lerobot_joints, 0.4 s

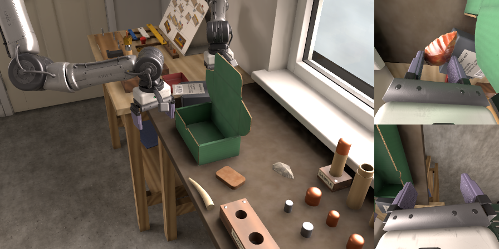R joints 32 6 -56 87 30 -101 56, 448 15 142, 0 0 -100, 0 -100 0, 94. L joints -7 52 -25 117 38 -82 17, 319 351 115, 6 3 -100, -34 -94 -5, 51. Torso joints 491. Base. Camera 1243 -374 738, -69 44 -58, 54 84 -1
{"right_j1.pos": 32.1, "right_j2.pos": 5.7, "right_j3.pos": -55.7, "right_j4.pos": 87.1, "right_j5.pos": 29.7, "right_j6.pos": -100.8, "right_j7.pos": 56.1, "right_grip.pos": 100, "left_j1.pos": -6.8, "left_j2.pos": 52.0, "left_j3.pos": -25.3, "left_j4.pos": 117.4, "left_j5.pos": 37.9, "left_j6.pos": -81.8, "left_j7.pos": 17.3, "left_grip.pos": 55, "t1.pos": 491.4, "forward.pos": 0.0, "left.pos": 0.0, "turn_left.pos": 0.0}

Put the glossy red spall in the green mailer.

{"right_j1.pos": 32.2, "right_j2.pos": 5.8, "right_j3.pos": -55.6, "right_j4.pos": 87.1, "right_j5.pos": 29.7, "right_j6.pos": -100.8, "right_j7.pos": 56.1, "right_grip.pos": 100, "left_j1.pos": -15.8, "left_j2.pos": 49.1, "left_j3.pos": -27.3, "left_j4.pos": 128.9, "left_j5.pos": 27.0, "left_j6.pos": -86.6, "left_j7.pos": 31.4, "left_grip.pos": 51, "t1.pos": 491.4, "forward.pos": 0.0, "left.pos": -0.1, "turn_left.pos": 0.0}
